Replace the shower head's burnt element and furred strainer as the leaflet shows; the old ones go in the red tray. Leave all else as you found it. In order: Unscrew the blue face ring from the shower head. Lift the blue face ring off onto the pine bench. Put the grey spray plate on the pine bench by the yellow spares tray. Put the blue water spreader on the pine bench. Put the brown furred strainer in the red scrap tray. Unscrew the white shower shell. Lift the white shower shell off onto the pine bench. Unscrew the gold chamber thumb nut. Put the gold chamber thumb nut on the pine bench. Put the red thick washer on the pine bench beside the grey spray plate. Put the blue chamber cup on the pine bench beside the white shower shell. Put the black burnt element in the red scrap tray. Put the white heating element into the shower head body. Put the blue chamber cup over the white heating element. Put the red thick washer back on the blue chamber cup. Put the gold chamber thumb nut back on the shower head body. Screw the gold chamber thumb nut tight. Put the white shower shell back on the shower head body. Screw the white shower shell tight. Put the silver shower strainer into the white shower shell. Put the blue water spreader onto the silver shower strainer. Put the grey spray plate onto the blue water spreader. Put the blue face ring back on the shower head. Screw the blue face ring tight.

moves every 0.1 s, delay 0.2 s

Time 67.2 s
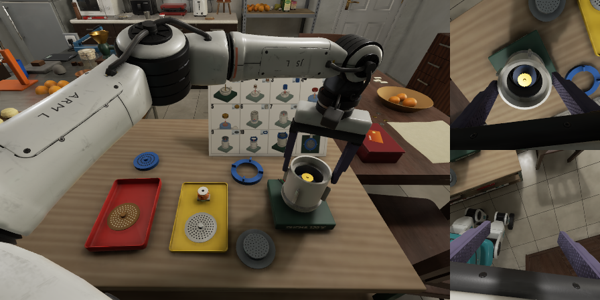C541 R597528243500600500589500455128e595479171 L551593336500600500406500535092e477522320 E527541

L500500500500500500490
L500501500500487500490
L500501500500463500500
L500501500500447500500
L500501500500443500500
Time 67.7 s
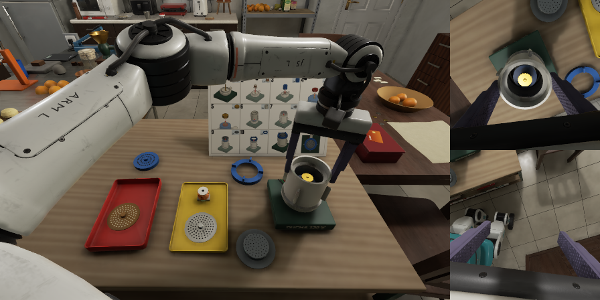C541 R597528243500600500589500455128e595479171 L551593336500600500404500528092e477522320 E527541

L500501500500443500500e501493498
L500501500500443500500
L500501500500443500500
L500501500500442500500
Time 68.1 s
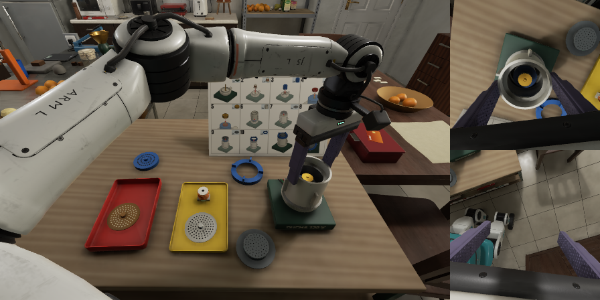C541 R597528243500600500589500455128e595479171 L551592336500600500415500448092e477520319 E527541

L500501500500442500500
L500501500500443500500
L500501500500443500500e503493497
L500501500500442500500
